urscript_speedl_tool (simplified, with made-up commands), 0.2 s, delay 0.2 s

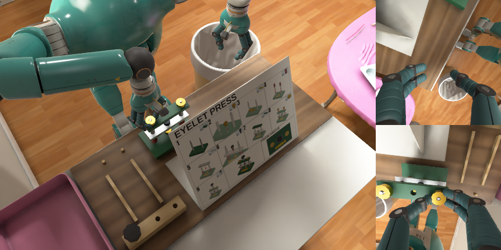R -105 728 445, 1 100 0, -68 0 -73, 21, tips 0 -20 146, 12 17 146, -12 19 147. L 138 686 680, 0 100 0, -85 0 52, 46, tips 0 32 145, 12 -31 146, -12 -31 146. Base. Camera 900, 0 86 51, 100 -1 0

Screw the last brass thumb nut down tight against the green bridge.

right: speedl(in_tool([0.000, 0.003, 0.004, 0.01, 0.01, -2.14]), a=5)
right: rq_move(194)
right: set_thumb([0.000, -0.009, 0.000])
right: set_index([0.000, 0.018, 0.001])
right: set_middle([0.000, 0.020, 0.000])
left: speedl(in_tool([0.000, 0.000, 0.000, 0.00, 0.00, 0.00]), a=5)
left: rq_move(162)
left: set_thumb([0.000, 0.000, 0.000])
left: set_index([0.000, 0.000, 0.000])
left: set_middle([0.000, 0.000, 0.000])
set_base([0.000, 0.000, 0.00])
